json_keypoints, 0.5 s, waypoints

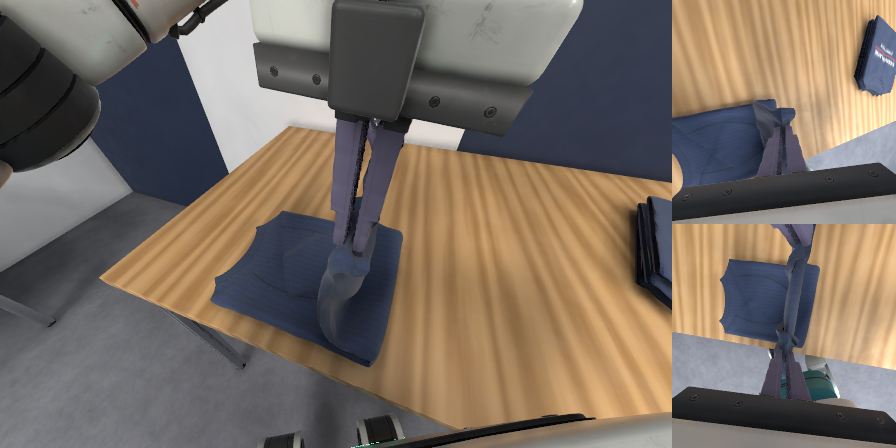R 293 -47 251, 3 7 -100, -46 -89 -8, 8. L 464 -129 249, -18 -36 -91, -42 -81 40, 7. Base. Head -8 45. Camera 150 -11 409, 70 -10 -71, -14 -99 0
{"right": {"points": [289.6, -56.1, 370.3, 299.6, -35.1, 251.8, 286.9, -59.5, 249.6]}, "left": {"points": [485.8, -85.2, 359.0, 458.6, -139.8, 254.7, 470.0, -117.6, 243.7]}, "base": [0.0, 0.0, 0.000], "head": [-0.141, 0.787]}

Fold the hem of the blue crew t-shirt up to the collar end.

{"right": {"points": [283.5, -65.5, 394.6, 292.7, -48.3, 275.5, 281.0, -71.0, 274.0]}, "left": {"points": [482.8, -92.5, 379.9, 453.3, -150.8, 278.4, 463.5, -130.7, 267.0]}}
